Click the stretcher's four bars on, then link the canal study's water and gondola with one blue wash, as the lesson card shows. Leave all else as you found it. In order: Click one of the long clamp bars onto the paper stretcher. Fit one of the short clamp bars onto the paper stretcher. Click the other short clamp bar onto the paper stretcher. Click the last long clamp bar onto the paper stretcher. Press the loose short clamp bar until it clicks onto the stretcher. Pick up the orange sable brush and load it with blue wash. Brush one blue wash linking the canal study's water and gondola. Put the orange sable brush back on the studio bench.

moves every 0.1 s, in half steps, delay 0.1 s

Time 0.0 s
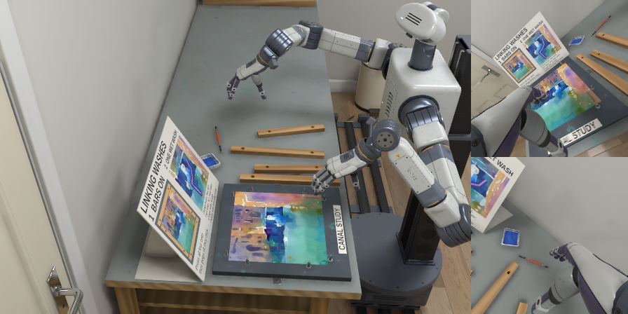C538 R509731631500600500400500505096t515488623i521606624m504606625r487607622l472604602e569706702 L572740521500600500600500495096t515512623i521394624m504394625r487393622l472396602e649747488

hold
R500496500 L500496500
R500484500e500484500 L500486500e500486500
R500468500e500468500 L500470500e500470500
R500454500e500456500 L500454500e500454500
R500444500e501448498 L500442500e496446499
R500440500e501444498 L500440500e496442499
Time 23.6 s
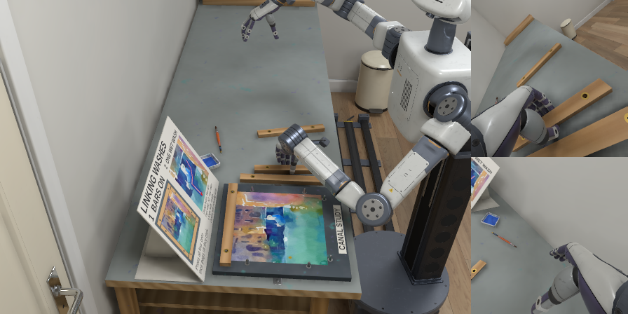C538 R523700686500600500401500489096t515488623i521606624m504606625r487607622l472604602e610688729 L548776588500600500499500400028t515477624i521434626m504434625r487434622l473433609e598751508

Lt500495499i500503499r500501500l500504500
Lt501488497i500505498r501502499
Lt501483496i500507498m501503498r501503499
L500496500t501485497r500502499
L500468500i499508498l500501500
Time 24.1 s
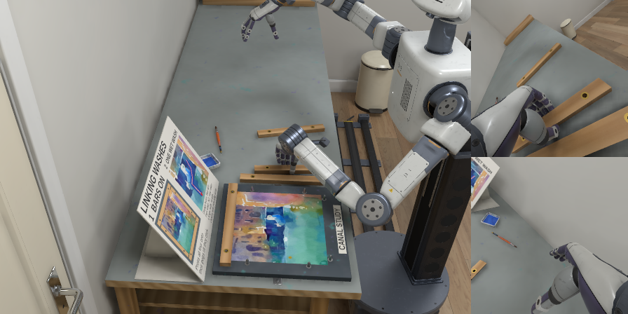C538 R523700686500600500401500489096t515488623i521606624m504606625r487607622l472604602e610688729 L548776588500600500499500400026t516475624i522435625m504435625r487435622l473437609e598751508

L499438497
L496416479
L492416454
L487440421500502500500
L483472399
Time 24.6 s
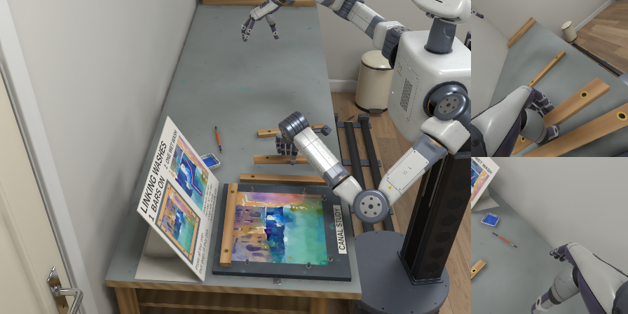C538 R523700686500600500401500489096t515488623i521606624m504606625r487607622l472604602e610688729 L547761582500600500499500400026t516475624i521435625m504435625r487435622l472438609e594746506

L481494386500504500500
L479500383
L478500384
L480500385498502499500
L480500385498504499500
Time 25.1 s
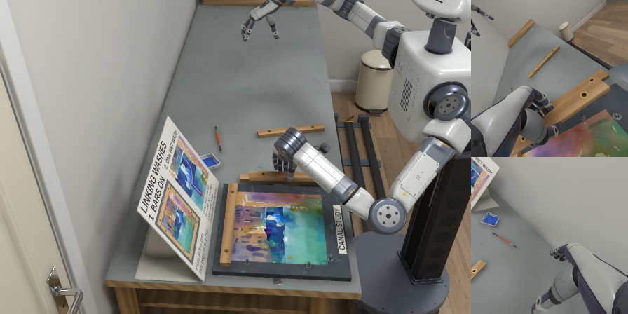C538 R523700686500600500401500489096t515488623i521606624m504606625r487607622l472604602e610688729 L542759553499600500496500400026t516475624i521435625m504435625r487435622l472438609e601740489

L481502384
L481502384500502500500
L481500384500502500500
L480500385500504500500
L479500387
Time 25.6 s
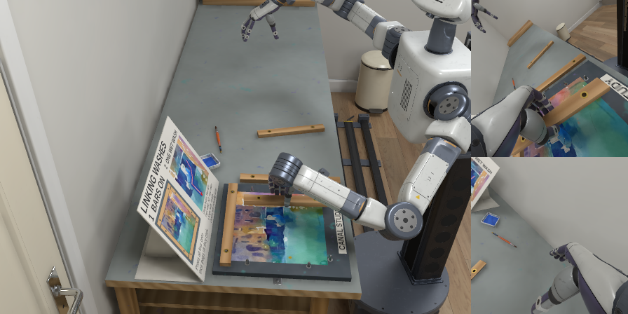C538 R523700686500600500401500489096t515488623i521606624m504606625r487607622l472604602e610688729 L537759527499600501494501400026t516475624i521435625m504435625r487435622l472438609e605736481

L480500385498502499500
L480500385498502499500
L479500383
L480500385500504500500
L480502385t499486497m499503500
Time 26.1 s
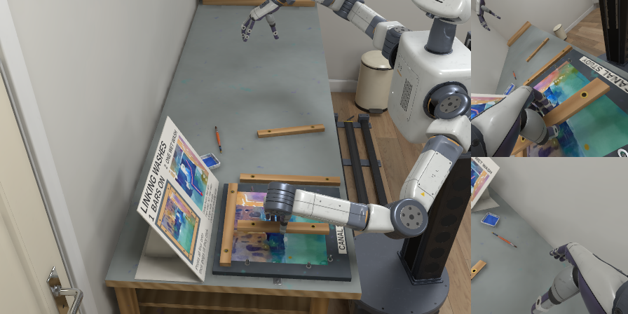C538 R523700686500600500401500489096t515488623i521606624m504606625r487607622l472604602e610688729 L532759499500600501492501400026t516475624i521435625m504435625r487435622l472438609e605729476

L481508391
L486524419497502501500
L493540452
L496534482
L498516495
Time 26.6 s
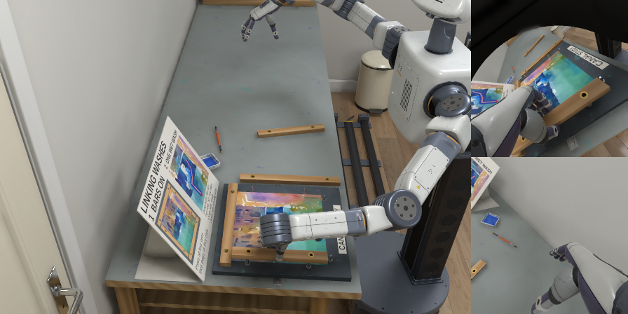C538 R523700686500600500401500489096t515488623i521606624m504606625r487607622l472604602e610688729 L529765479500600501490501400026t515475624i521435625m503435625r487435622l472438609e600722477

hold
hold
L499502502501500498500
L495502504
L495506504501500498500
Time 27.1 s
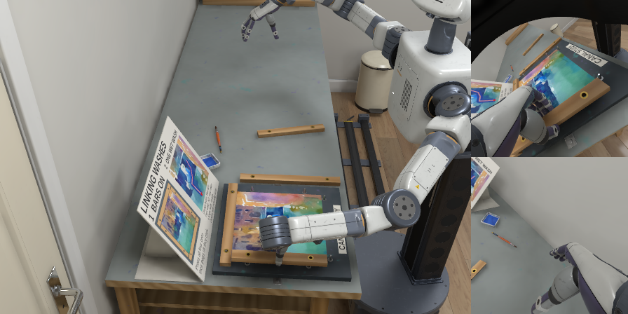C538 R523700686500600500401500489096t515488623i521606624m504606625r487607622l472604602e610688729 L529766480500600501490501400026t515475624i521435625m503435625r487435622l472438609e599722478

L499508502
L500512500
L500514500
hold
hold
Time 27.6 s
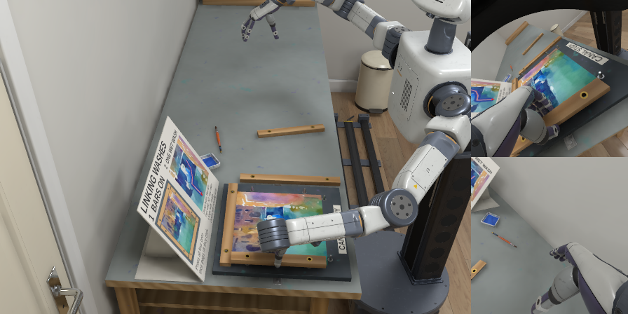C538 R523700686500600500401500489096t515488623i521606624m504606625r487607622l472604602e610688729 L529768480501600501490501400026t515475624i521435625m503435625r487435622l472438609e598722478

L500500500
hold
hold
L500502500t501476492i500514496m501505498r501503499
L500506500t503463484i500521492m501509496r501505499
L500510500t503461482i499523491m501510496
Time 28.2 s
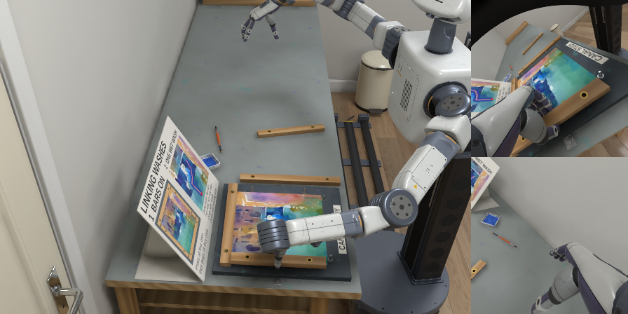C538 R523700686500600500401500489096t515488623i521606624m504606625r487607622l472604602e610688729 L529769480500600501490501400025t515475624i521435625m504435625r487435622l472438609e598723479

L499512502t503460482i498524491m500512496r501506498l500501500
L499514502i498525491
L499514502i500525490l500501500
L499512502
L500516500
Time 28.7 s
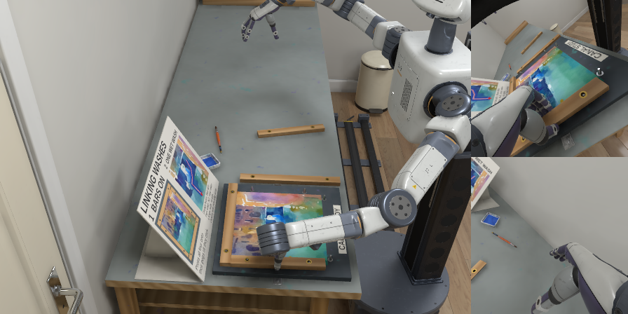C538 R523700686500600500401500489096t515488623i521606624m504606625r487607622l472604602e610688729 L529771480500600501490501401024t515474624i519435625m503435625r488435622l472439609e598723479

L500520500
L500524500
L500528500
L500532500i499524491r500504499
L500536500t505460481i499523491
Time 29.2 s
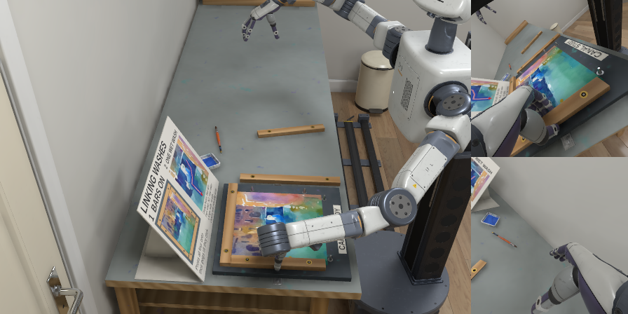C538 R523700686500600500401500489096t515488623i521606624m504606625r487607622l472604602e610688729 L529772480500600501490501400024t515474624i521436625m503436625r488436621l472439609e598723479

L498502499
Lt505457481i497524491m501513495r500504499l500502500
hold
hold
hold
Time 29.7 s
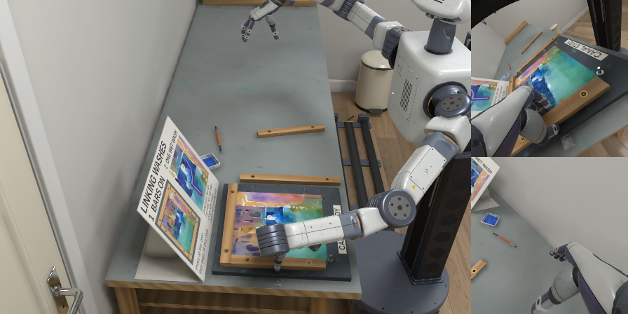C538 R523700686500600500401500489096t515488623i521606624m504606625r487607622l472604602e610688729 L529772480501600501490501401024t515474624i518435625m503436625r488436621l472441609e598724480

hold
L497496501
L500492500
hold
hold
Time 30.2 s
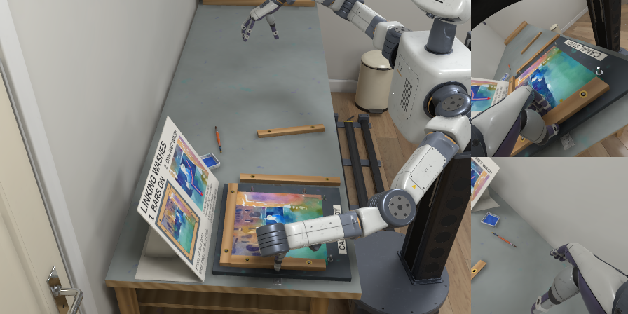C538 R523700686500600500401500489096t515488623i521606624m504606625r487607622l472604602e610688729 L529772480501600501490501401024t515474624i517435625m503435625r488436622l472441609e598724479

hold
L502498501500500500500
hold
hold
hold
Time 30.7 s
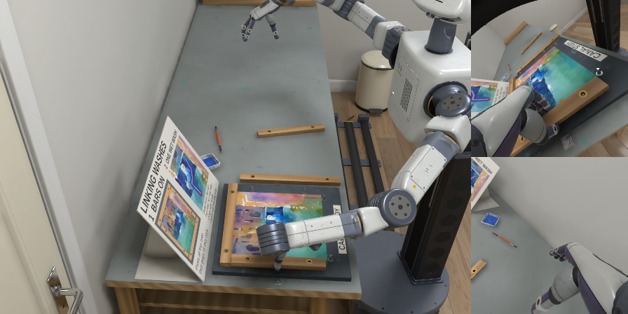C538 R523700686500600500401500489096t515488623i521606624m504606625r487607622l472604602e610688729 L529772480501600501489501401024t515474624i517435625m503435626r487436622l472441609e598723479

hold
Lt504460482m502513495
L499498502t502479494i502512497m501506498r500502499
L497496501500498500500t500501500i500499500m499500500r500499500
L498494499t500502500i499498500m499498500r500497500l500497500
Lt500503500i499496500m500496500r500496500l500495500
L500498500t500508499i500490499m500490499r500491500l501488500
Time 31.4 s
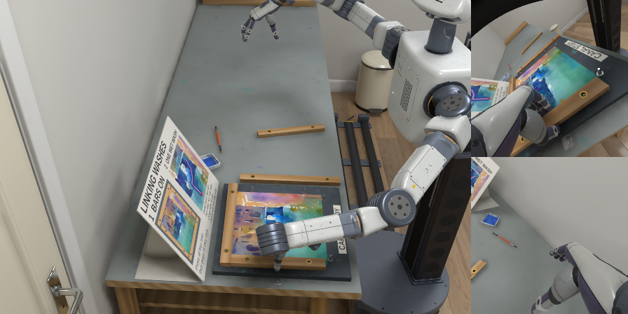C538 R523700686500600500401500489096t515488623i521606624m504606625r487607622l472604602e610688729 L528771480501600501490501401029t515477624i517433626m503433626r487434622l472439609e597723479

Lt500507500i502492500m501492500l500486500
Lt500503500i503496500m501495500l500489500
Lt500499500i503500500l500494500
Lt500498500
Li501500500
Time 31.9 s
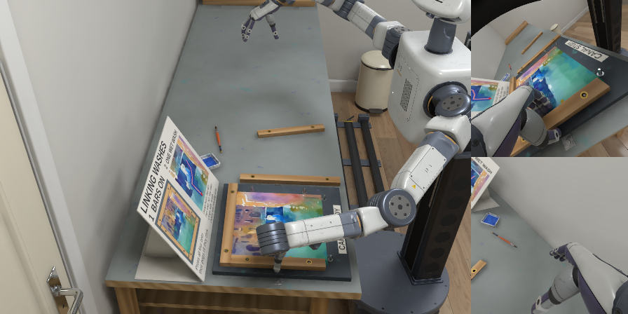C538 R523700686500600500401500489096t515488623i521606624m504606625r487607622l472604602e610688729 L528771480501600501490501401041t515481624i520426625m504425626r487425622l473424609e598723479

L500498500m500501500
L500496500
L500476500
L500446504
L504432530500498500500
L510442568500496500500e527508481
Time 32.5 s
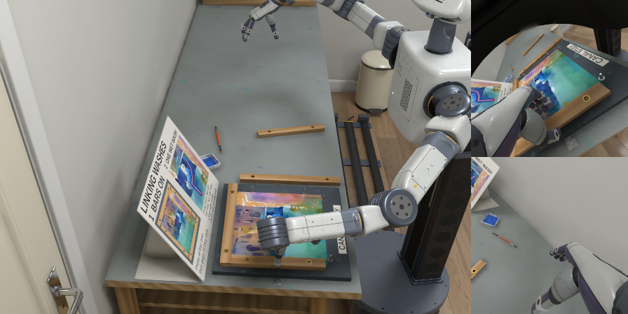C538 R523700686500600500401500489096t515488623i521606624m504606625r487607622l472604602e610688729 L528765480501600501490501401041t515481624i521426625m504426626r487425622l473424609e598722479

L515466600500494500500e533520482
L518486615e528526491
L516498622500494500500
L517502624501494498500
L516500622503494499500
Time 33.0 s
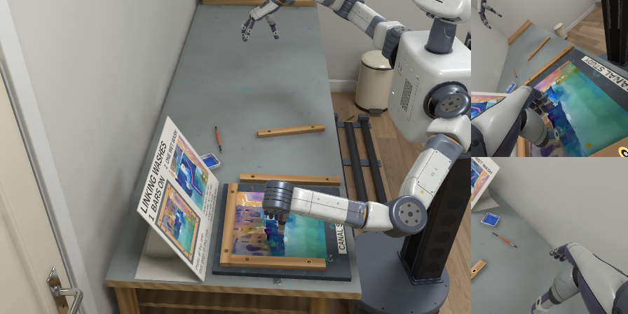C538 R523700686500600500401500489096t515488623i521606624m504606625r487607622l472604602e610688729 L532758508501600500495500400041t515481624i521425625m504426626r487425622l473423609e604728476

L518500623502494501500
L518502623502494501500
L516502622500494500500
L516500622502494501500
L516500622502494501500
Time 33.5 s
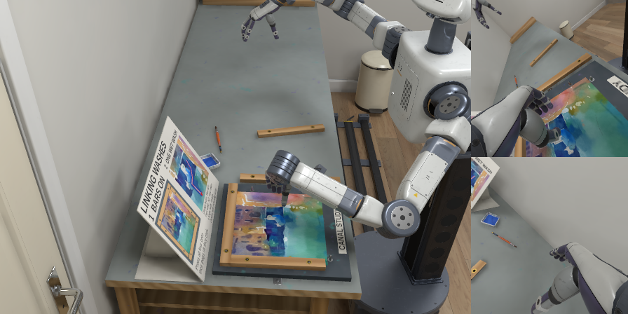C538 R523700686500600500401500489096t515488623i521606624m504606625r487607622l472604602e610688729 L536758538501600500500500400041t515481624i521425625m504426626r487425622l473423609e603736483

L517500620
L516500622500496500500
L516500622500494500500
L516500622500494500500
L519500621500494500500
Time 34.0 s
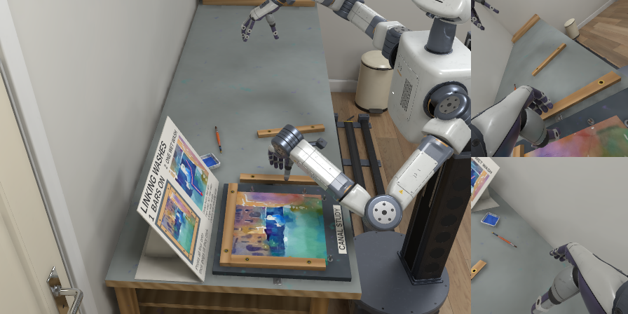C538 R523700686500600500401500489096t515488623i521606624m504606625r487607622l472604602e610688729 L540759564501600500504500400041t515481624i521425625m504426626r487425622l473423609e597740493

L518498623502494501500
L517500620502494501500
L516500622502494501500
L516500622500494500500
L516500622499494502500
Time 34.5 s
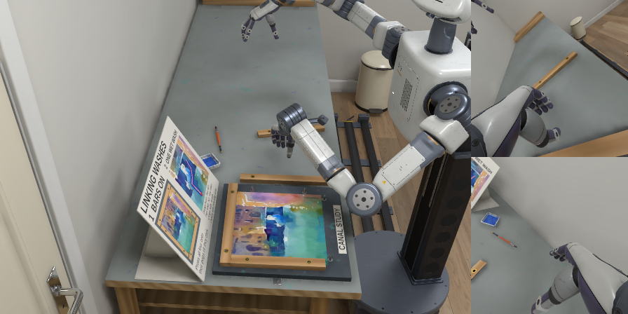C538 R523700686500600500401500489096t515488623i521606624m504606625r487607622l472604602e610688729 L544759596501600500509500400041t515481624i521425625m504426626r487425622l473423609e588743513

L518500623
L518498623502496501500
L518498623502494501500
L517500620502494501500e475476580
L519502621500494500500e464454567
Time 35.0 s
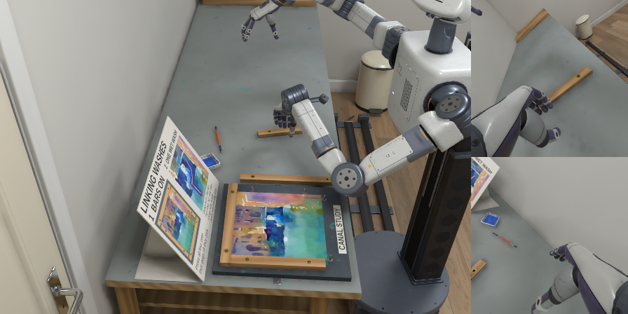C538 R523700686500600500401500489096t515488623i521606624m504606625r487607622l472604602e610688729 L549758626501600500513500401041t515481624i521425625m504426626r487425622l473423609e583741534

L516506619499494502500e458434562
L515522596e467442546
L509544562502498501500e480458523
L503546527e489480503
Le496492495
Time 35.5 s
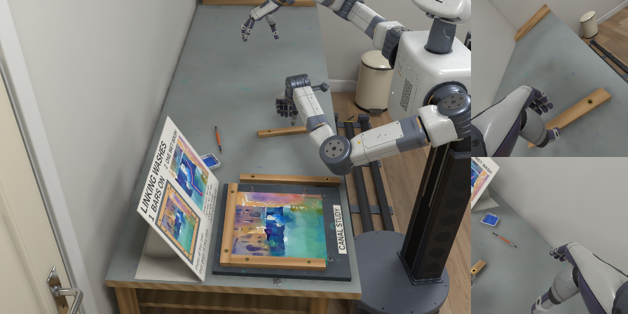C538 R523700686500600500401500489096t515488623i521606624m504606625r487607622l472604602e610688729 L552765646500600499516499401041t515481624i521425625m504426626r487425622l473423609e576730544

hold
hold
hold
L500522500e498498495
L503542499e496494491
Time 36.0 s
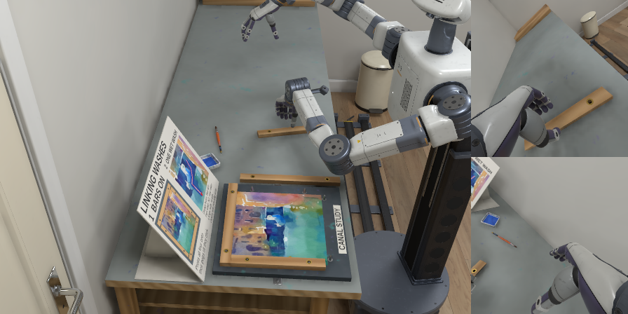C538 R523700686500600500401500489096t515488623i521606624m504606625r487607622l472604602e610688729 L552766646500600500516500401041t515481624i521425625m504426626r487425622l473423609e576729544

L501550498e494488490
L501540498e493486492
L501528498e496492495
L503520499
L500510500
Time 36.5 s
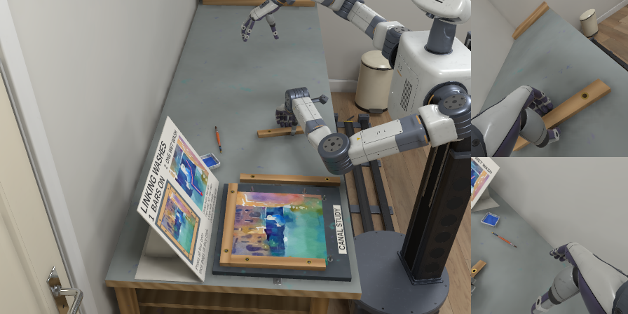C538 R523700686500600500401500489096t515488623i521606624m504606625r487607622l472604602e610688729 L552775645500600500516500401041t515481624i521425625m504426626r487425622l473423609e575727542

hold
hold
Lt500495500i500505500m500506500r500505500l500504500
hold
Li500505500m500506500r500505500l500504500
Lt500496500i500505500m500506500r500505500l500505500
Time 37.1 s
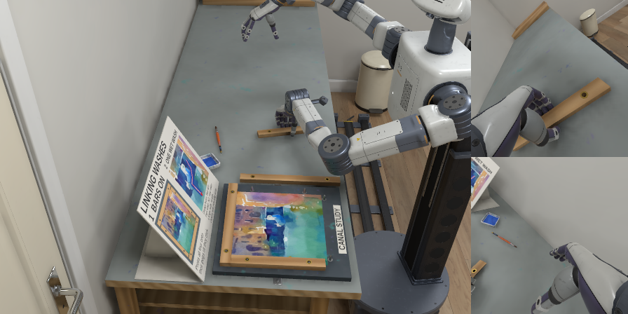C538 R523700686500600500401500489096t515488623i521606624m504606625r487607622l472604602e610688729 L552776645500600500516500401032t515477624i521430625m504431626r487430622l473427609e575728542

Li500505500m500506500r500505500
Lt500499500i500506500m500500499r500505500l500505500
Li500501500m500502499r500507500l500507500
Lt500493499i500502499m500503499r500501500l500507500
Lt501486497i500505498m500505499r500502499
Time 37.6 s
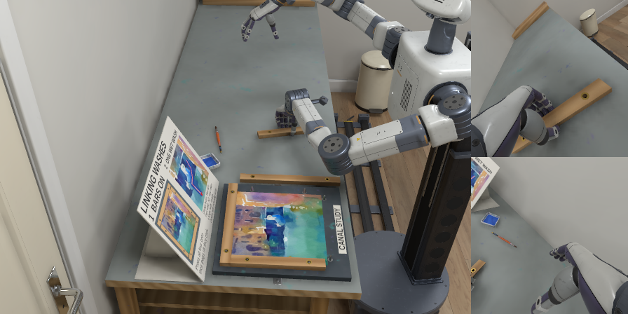C538 R523700686500600500401500489096t515488623i521606624m504606625r487607622l472604602e610688729 L552776646500600500516500401028t515477625i521435626m504434625r487436622l472434609e575728542

Lt501483496i500506498r500502499
L500496500m500505498
L500468500i500507498e484464496
L497436496m501506498e475442491
L493412475r501502499e478448474
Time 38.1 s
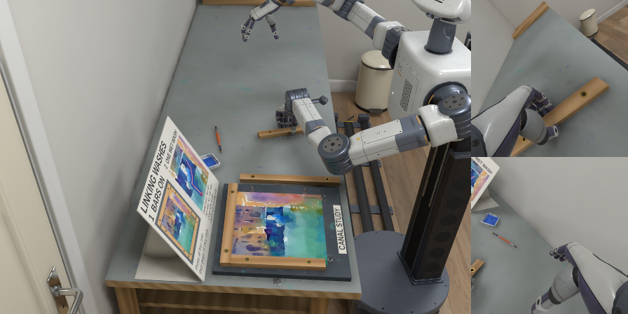C538 R523700686500600500401500489096t515488623i521606624m504606625r487607622l472604602e610688729 L552775645500600500516500401025t516475624i521435625m503435625r487436622l472439609e574726542

L490416448500504500500e488468452
L483442417500506500500
L479472394500510500500
L477496382499510497500
L476500379499510497500
